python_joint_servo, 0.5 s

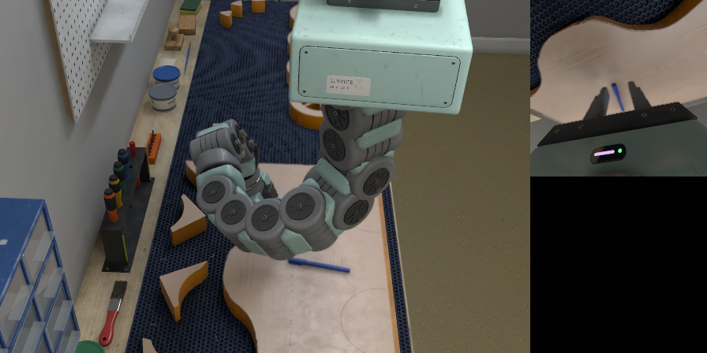R joints -41 1 -31 29 -89 -38 -75, 322 162 118, -4 -40 -91, 100 -9 0, 44. Torso joints 584. Base. Camera -832 34 1269, 76 10 -64, 14 -99 0
arm.servo_j([-0.722, 0.015, -0.534, 0.507, -1.548, -0.655, -1.303])
arm.gripper.move(0.044)
torso.move(0.584)
base.move(0.000, 0.000, 0.000)

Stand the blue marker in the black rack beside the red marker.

arm.servo_j([-0.767, 0.003, -0.515, 0.504, -1.580, -0.665, -1.265])
